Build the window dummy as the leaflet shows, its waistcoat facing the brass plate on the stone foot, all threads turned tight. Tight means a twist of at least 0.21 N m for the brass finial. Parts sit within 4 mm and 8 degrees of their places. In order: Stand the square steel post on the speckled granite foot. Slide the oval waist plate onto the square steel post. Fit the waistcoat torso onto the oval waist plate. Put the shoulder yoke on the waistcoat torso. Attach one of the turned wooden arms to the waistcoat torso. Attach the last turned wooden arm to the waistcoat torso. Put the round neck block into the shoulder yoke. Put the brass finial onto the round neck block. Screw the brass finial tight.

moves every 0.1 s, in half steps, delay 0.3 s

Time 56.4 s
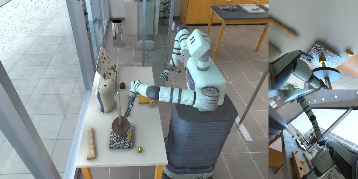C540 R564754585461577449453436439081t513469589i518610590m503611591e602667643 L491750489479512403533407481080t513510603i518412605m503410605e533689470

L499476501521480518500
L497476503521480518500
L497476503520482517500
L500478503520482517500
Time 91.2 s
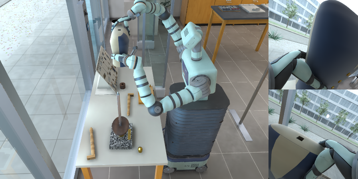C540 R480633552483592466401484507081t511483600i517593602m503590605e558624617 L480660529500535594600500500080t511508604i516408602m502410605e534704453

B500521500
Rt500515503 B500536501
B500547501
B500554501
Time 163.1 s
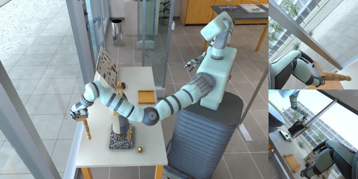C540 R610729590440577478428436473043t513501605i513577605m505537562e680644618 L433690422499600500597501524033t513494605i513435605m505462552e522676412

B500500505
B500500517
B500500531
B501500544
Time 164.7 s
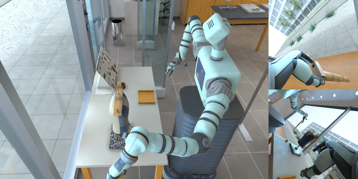C540 R567729572458577452449436442043t513501605i513577605m505537562e615644630 L490690341500600500574500567033t513494605i513435605m505462552e573676373

hold
hold
hold
hold
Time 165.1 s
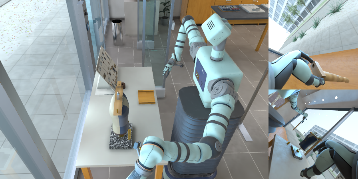C540 R562729568461577449453436439043t513501605i513577605m505537562e606644628 L501690332500600500570500572033t513494605i513435605m505462552e581676370

hold
hold
hold
L501496507500504500500
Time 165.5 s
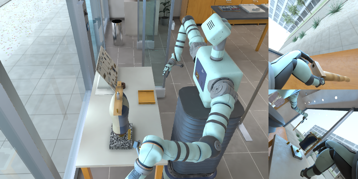C540 R562729569461577449453436439043t513501605i513577605m505537562e606644629 L500690332500600500570500572033t513494605i513435605m505462552e581676370

L499494516500510500500t500483498i501516497
L496494527499518501500t501481498i502517497
L495492537499524501500t501480498i502518497
L493492547499530501500i502519496
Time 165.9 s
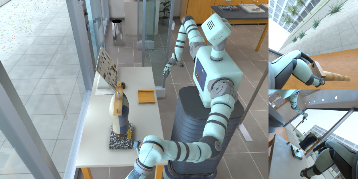C540 R562729569461577449453436439043t513501605i513577605m505537562e606644629 L500690333500600500571500571033t513494605i513435605m505462552e581676370

L492492554500536500500t501481498
L492492554500536500500
L491492552499536501500
L491492552499536501500
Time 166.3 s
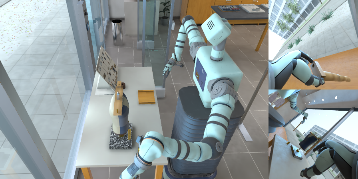C540 R562729569461577449453436439043t513501605i513577605m505537562e606644629 L498689340499600498582502557032t513493605i513435605m505462552e582678370

L492490554500536500500
L492490554500536500500
L491490552499536501500
L491492552499536501500
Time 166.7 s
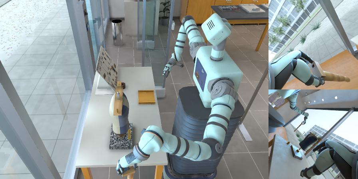C540 R562729569461577449453436439043t513501605i513577605m505537562e606644629 L496688352498600497595502533032t513494605i512435605m505462552e583680370

L491492552500536500500
L491492552500536500500
L492492554499536501500
L492492554499536501500
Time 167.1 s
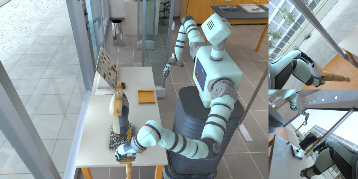C540 R562729569461577449453436439043t513501605i513577605m505537562e606644629 L494687364497600497600503506032t513494605i512435605m505462552e580681372

L491490552499536501500
L491492552497536500500e470502519
L491492552500536500500e471504522
L492492554500536500500e471500522
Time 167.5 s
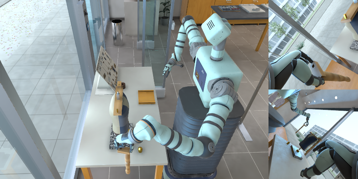C540 R562729569461577449453436439043t513501605i513577605m505537562e606644629 L491686375496600496598503478032t513494605i512435605m505462552e577681374

L492492551499536501500
L492492551499536501500
L491492552499536501500
L491490552497536500500
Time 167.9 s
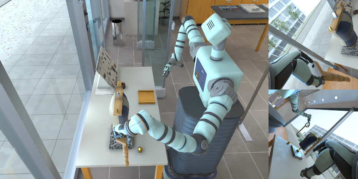C540 R562729569461577449453436439043t513501605i513577605m505537562e606644629 L489685387495600496588503452032t513494605i512435605m505462552e570682378

L492492554499536499500
L492492551500536500500
L492492551499536501500
L492492551499536501500t500481498
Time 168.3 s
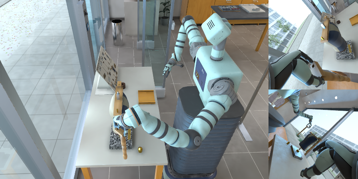C540 R562729569461577449453436439043t513501605i513577605m505537562e606644629 L486684398493600496571502430032t513494605i512435605m505462552e564680383

L491490552499536501500
L491492552499536501500
L491492552499536501500
L492492551500536500500
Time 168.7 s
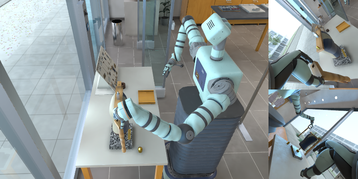C540 R562729569461577449453436439043t513501605i513577605m505537562e606644629 L484683410492600497549501413032t513494605i512435605m505462552e558677389

L492492551497534500500
L493492547499532501500
L495492540499528501500
L497494525499518501500
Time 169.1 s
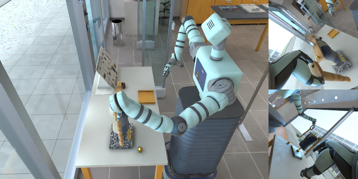C540 R562729569461577449453436439043t513501605i513577605m505537562e606644629 L481682422491600499523501403032t512494605i512435605m505462552e551673397

L499494516500510500500
L501496507500506500500
hold
hold
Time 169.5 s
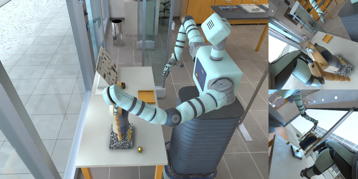C540 R562729569461577449453436439043t513501605i513577605m505537562e606644629 L479681431490599499503499400032t512494605i512435605m505462552e546669405

hold
hold
hold
L504496496
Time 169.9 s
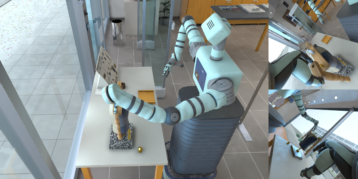C540 R562729569461577449453436439043t513501605i513577605m505537562e606644629 L479681432490600499500499400032t512494605i512435605m505462552e545668406

hold
hold
hold
L506500503
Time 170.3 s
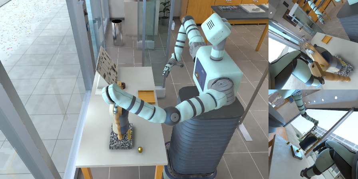C540 R562729569461577449453436439043t513501605i513577605m505537562e606644629 L479681431490600499500499400032t512494605i512435605m505462552e545668406

L506502506500500503500
L509504508500498506500e500524500
L509506511500496506500
L507506510
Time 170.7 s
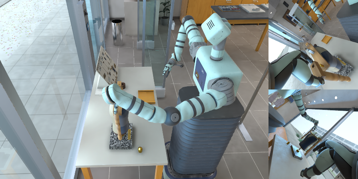C540 R562729569461577449453436439043t513501605i513577605m505537562e606644629 L479681432490600499501499400032t512494605i512435605m505462552e546669405

L506504506500498503500
L506500503
hold
hold
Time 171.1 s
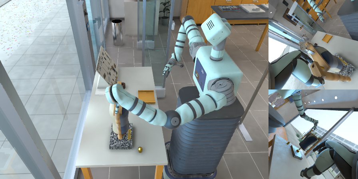C540 R562729569461577449453436439043t513501605i513577605m505537562e606644628 L480683434487599499502499400032t512494605i512435605m505462552e546674405

hold
L501500499
L503502500500500503500
L503506500
L503508500500500503500
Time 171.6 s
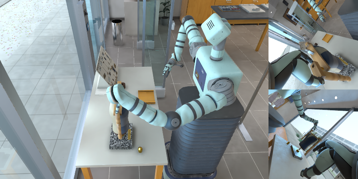C540 R562729569461577449453436439043t513501605i513577605m505537562e606644628 L481683434486599499503499400032t512494605i512435605m505462552e547675404

L503508500
L503510500
L503508500
hold
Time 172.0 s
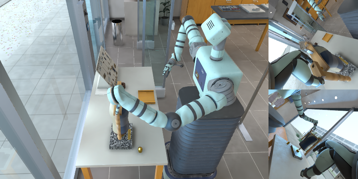C540 R562729569461577449453436439043t513501605i513577605m505537562e606644629 L480685435484599499503499400032t512494605i512435605m505462552e547677404

L501498499
hold
hold
hold
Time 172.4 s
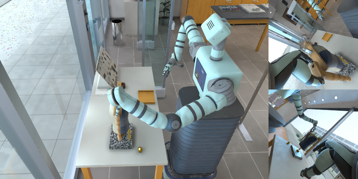C540 R562729569461577449453436439043t513501605i513577605m505537562e606644628 L480687435484599499503499400032t512494605i512435605m505462552e548678404

L504500499501500501500
L504504499
L506510497
L506512497501498501500
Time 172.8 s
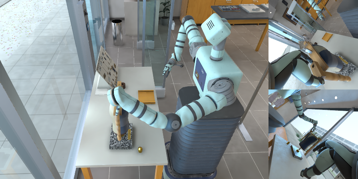C540 R562729569461577449453436439043t513501605i513577605m505537562e606644628 L480687435484599499503499400032t512494605i512435605m505462552e548678404

L507512499501496501500
L507510499500496500500
L506506497
L504502499
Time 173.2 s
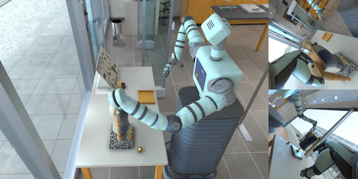C540 R562729569461577449453436439043t513501605i513577605m505537562e606644629 L481690435483599500504500400032t512494605i512435605m505462552e549681404

hold
L503498500t500486499i502514498
Lt500495500i501505500
Lt500501500i500499500
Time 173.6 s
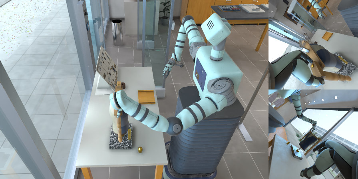C540 R562729569461577449453436439043t513501605i513577605m505537562e606644628 L481692435483599499505500400032t512494605i512435605m505462552e550683403

Lt500501500i500499500
Lt500501500i499498500
Lt500502500i500498500
Lt500505500i500492500m500500502
Lt501507500i501490500m500501505
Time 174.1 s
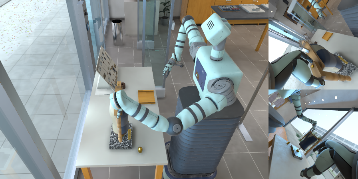C540 R562729569461577449453436439043t513501605i513577605m505537562e606644628 L481692435484599499505500400036t512496604i512433605m505462552e550683403

Lt501504500
Lt501500500m500500505
Lt500497500m500500505
hold
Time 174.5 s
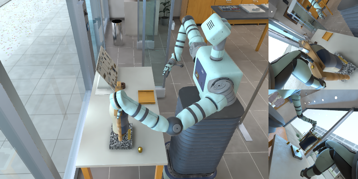C540 R562729569461577449453436439043t513501605i513577605m505537562e606644629 L481692435484599499505500400045t512501605i512425605m505463555e550683403

Lm500501503
hold
Lm500500501
Lm500500501
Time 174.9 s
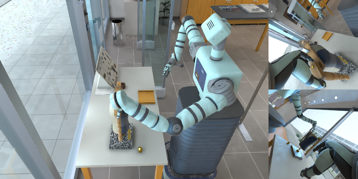C540 R562729569461577449453436439043t513501605i513577605m505537562e606644629 L481692435484599499505500400043t512499604i513422605m505464562e550683403

Rt500499500i501502500m500500503
Rt500495500i503506500m499504519
Rt500491499i505510499m499524537
Rt500490499i505507500m500544538
Ri505506499m501545525
Rt500496499m501534508
Rm501518501
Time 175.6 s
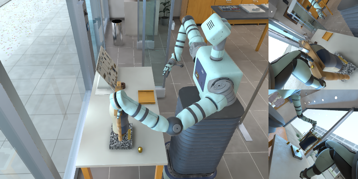C540 R562729569461577449453436439052t513497605i515583605m504540581e606644629 L481692435484599499505500400044t512499604i513422605m505464562e550683403

hold
hold
hold
hold
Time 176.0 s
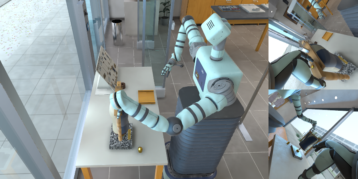C540 R562729569461577449453436439081t513490603i520589604m505586606e606644629 L481692435484599499505500400044t512499604i513422605m505464562e550683403

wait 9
R494498509499500501500 L504490499
R486500523t500508501i500495501m500497499 L507482499
R472502540497498503500t500510501i500493501m500491499 L514476500
R458504557494498506500t500509501i500493501m500488500 L523478500503500500500
R447510568496496504500t500506500i500495500m500494500 L540494500506500497500
